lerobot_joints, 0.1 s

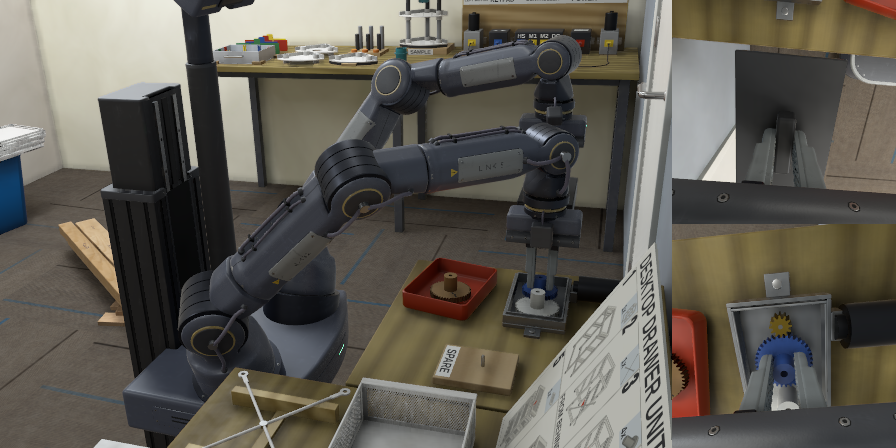R joints -23 50 15 52 -28 91 -53, 553 6 42, 0 0 -100, 100 0 0, 19. L joints -6 34 14 49 -28 103 -77, 544 209 142, 0 0 -100, -100 0 0, 15. Torso joints 272. Base. Camera 627 -1105 598, -33 86 -38, 94 34 -5
{"right_j1.pos": -23.1, "right_j2.pos": 50.3, "right_j3.pos": 14.8, "right_j4.pos": 51.6, "right_j5.pos": -28.0, "right_j6.pos": 90.9, "right_j7.pos": -53.4, "right_grip.pos": 17, "left_j1.pos": -6.5, "left_j2.pos": 33.5, "left_j3.pos": 14.0, "left_j4.pos": 49.1, "left_j5.pos": -27.5, "left_j6.pos": 103.3, "left_j7.pos": -76.9, "left_grip.pos": 14, "t1.pos": 271.6, "forward.pos": 0.0, "left.pos": 0.0, "turn_left.pos": 0.0}

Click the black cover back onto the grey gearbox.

{"right_j1.pos": -23.1, "right_j2.pos": 50.3, "right_j3.pos": 14.8, "right_j4.pos": 51.6, "right_j5.pos": -28.0, "right_j6.pos": 90.9, "right_j7.pos": -53.4, "right_grip.pos": 34, "left_j1.pos": -6.5, "left_j2.pos": 33.5, "left_j3.pos": 14.0, "left_j4.pos": 49.0, "left_j5.pos": -27.5, "left_j6.pos": 103.4, "left_j7.pos": -76.9, "left_grip.pos": 0, "t1.pos": 271.7, "forward.pos": -0.1, "left.pos": -0.1, "turn_left.pos": 0.0}
